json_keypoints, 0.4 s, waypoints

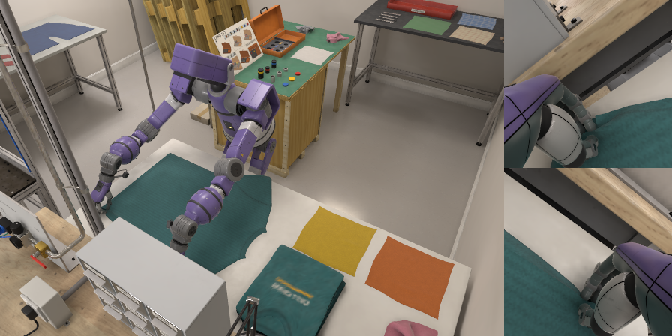R 647 -241 813, 0 0 -100, 100 0 0, 8, tips 16 41 119, 21 61 122, 4 67 123, -12 67 122. L 747 233 814, 1 0 -100, -100 0 -1, 8, tips 17 -41 119, 21 -61 122, 4 -67 123, -12 -67 122. Base. Camera 1227 947 2067, -61 -42 -67, -55 83 -2
{"right": {"points": [647.0, -241.9, 933.3, 633.5, -241.5, 813.3, 661.2, -241.5, 813.4], "thumb": [16.2, 40.9, 119.2], "index": [20.9, 60.7, 122.4], "middle": [4.1, 66.5, 123.3], "ring": [-12.4, 67.2, 121.7]}, "left": {"points": [746.4, 233.2, 933.7, 733.2, 233.1, 813.6, 760.9, 233.1, 813.7], "thumb": [16.7, -41.0, 119.3], "index": [20.8, -60.8, 122.4], "middle": [4.2, -66.5, 123.1], "ring": [-12.4, -67.4, 121.7]}, "base": [0.0, 0.0, 0.000]}

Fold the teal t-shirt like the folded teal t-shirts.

{"right": {"points": [644.1, -242.3, 931.8, 634.2, -242.3, 811.8, 654.2, -242.3, 811.9], "thumb": [17.2, 53.2, 115.6], "index": [20.0, 51.4, 119.8], "middle": [4.0, 58.6, 122.5], "ring": [-12.3, 61.0, 121.6]}, "left": {"points": [742.7, 233.7, 932.3, 732.7, 233.7, 812.3, 752.7, 233.7, 812.3], "thumb": [17.5, -53.7, 115.5], "index": [19.9, -50.7, 119.4], "middle": [4.1, -58.5, 121.6], "ring": [-12.3, -60.3, 121.6]}}
